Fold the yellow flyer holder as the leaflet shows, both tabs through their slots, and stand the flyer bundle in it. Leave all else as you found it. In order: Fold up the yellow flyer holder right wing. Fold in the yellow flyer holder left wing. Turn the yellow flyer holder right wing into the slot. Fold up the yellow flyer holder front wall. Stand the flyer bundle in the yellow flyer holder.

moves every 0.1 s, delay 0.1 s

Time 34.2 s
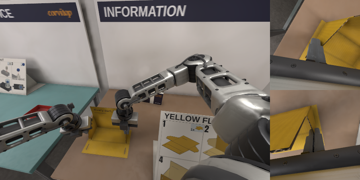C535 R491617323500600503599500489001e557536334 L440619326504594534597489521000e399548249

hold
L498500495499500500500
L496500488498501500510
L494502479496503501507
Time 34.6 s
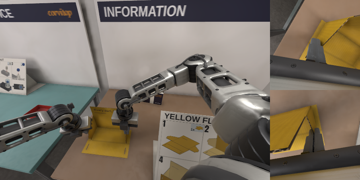C535 R491616322500600503599500489001e557536334 L440618324504594533597489520000e398548248

L495504473494505501532
L508507471492507502500
L522509472490509504540
L532512473487511504537
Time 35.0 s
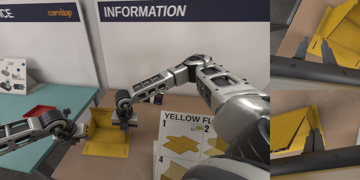C535 R490616323500600503599500490001e557536334 L440620314504596526599492514034e395547245

L535514474486512504540
L534514475487511504530
L531513479489509504508
L520513486493506502500
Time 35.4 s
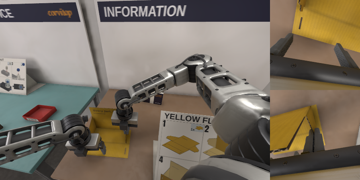C535 R490616322500600503599500490001e557536334 L456626301499600505600501497106e405549254

L510513494496503501500
L503510499
L501507502
L500504503
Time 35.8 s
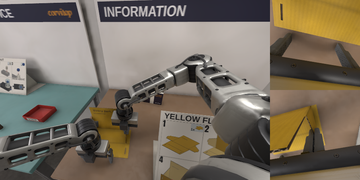C535 R490616322500600503599500490001e557536334 L460630298498600500600502492106e408551256

L500503504
L500503506
L500503508
L500502509
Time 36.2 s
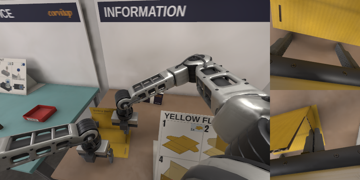C535 R490617323500600503599500490001e557536334 L460631299499600499600501491105e409552257

L500502509502499501500
L499501508509499500500
L499499507516499499500
L499499506519498499500
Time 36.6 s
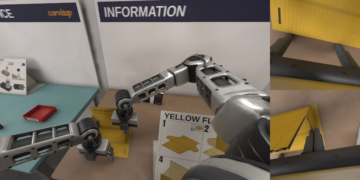C535 R490617323500600503599500489001e557536334 L460631300500600507600501490106e406551255

L499498506520498498500
L499497506520499498500
L500495506518499498500
L500492506512499498500
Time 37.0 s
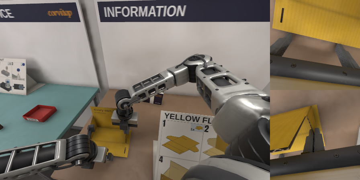C535 R490616323500600503599500489001e557536334 L460630301502595531600501491106e401552250

L500489507
L501487508
L501487510
L501487512
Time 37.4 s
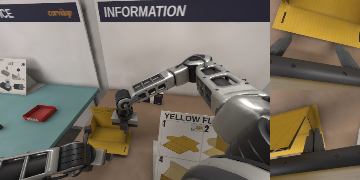C535 R491616323500600503599500488001e557536334 L460626302503592540600501491105e399551248

L501487514
L501488516
L501491516
L501493515
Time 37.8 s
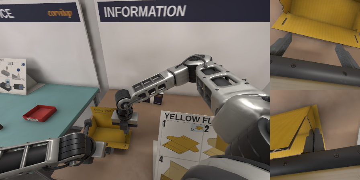C535 R490616323500600503599500488001e557536334 L461620307504592540600500491106e400548250

L500495514
L500498513
L500499511
L500500509
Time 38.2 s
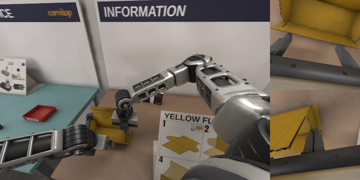C535 R490616323500600503599500488001e557536334 L462619311503591540600500491106e402547252

L500500507
hold
L500500502
hold
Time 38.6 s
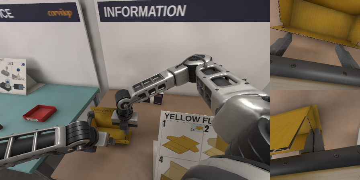C535 R490616323500600503599500488001e557536334 L462619313503591541600500491106e403547253

hold
L500501503
L500501505
L500501507
L501500507
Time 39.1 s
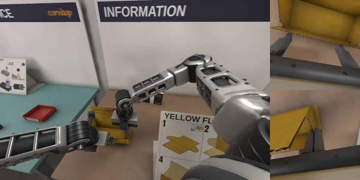C535 R490616323500600503599500488001e557536334 L462619314503591541600500491106e403547253

L500500507
L500501507
L500501505
L500500505
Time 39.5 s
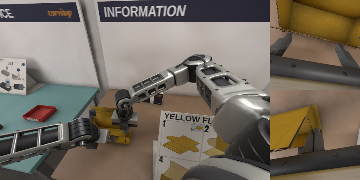C535 R491616323500600503599500488001e557536334 L462619316503592540600500491106e404547254

hold
hold
R501510499500499499510 L499499503
R501509499500499499523 L499496500
R501505501500499500500 L499492494
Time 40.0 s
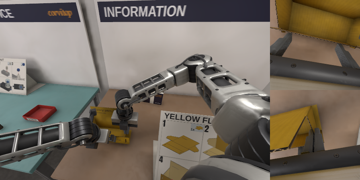C535 R491618322501600503599499489023e556537334 L462618316503591540600500491106e404546254

R501495500500499501517 L498486489
R501489499 L495479489
R502484498500500500506 L492474492500500500493
R503476496e504485498 L483473496
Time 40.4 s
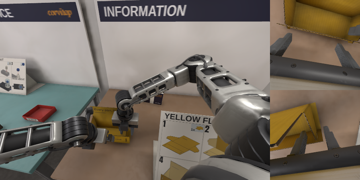C535 R491616322500600503599500489041e557536334 L461612313503591541600500492106e401543252

R504469495500499500503 L474476500499500500485e484482485
R505463495 L464481504
R505458496500498500500 L457486507500500500490
R505455497500497499500 L453491507
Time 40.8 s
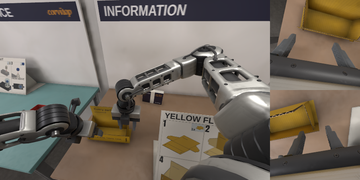C535 R493601320500600503600501490050e562527332 L448600313503591540600500492079e393535242

R504452499500495499500 L452490508500500500490
R505453502500494500500 L452490508
R506456505500493500503 L453491508500500501493
R508466512499491499500 L458492508
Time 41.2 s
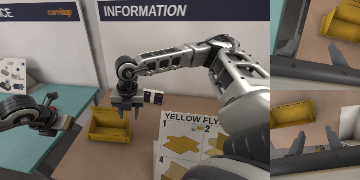C535 R495582320500600503600500497050e566521330 L430596316504591540600500491069e388533235

R511479520499488499506 L465493506
R515494529500485500500 L476495504
R518506536500483500500 L485497503
R520513540500482499500 L493499502
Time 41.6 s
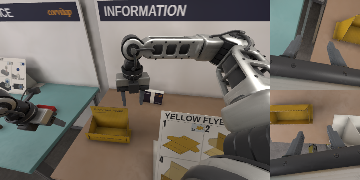C535 R501572330499600502598500518056e574521327 L414593319503591540600501491062e386533230

R521516541500482499504 L498500500500499500497
R521516542500482500500
R521516542500481500503
R520515541500481500500e505505498
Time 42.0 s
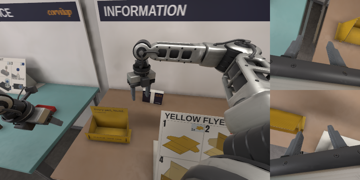C535 R509578346500600501591500541060e579526326 L413593319503591540600501492059e386533230

R520515541500481500500
R520515542501481499500
R520516542501481499504
R520515541500481500500
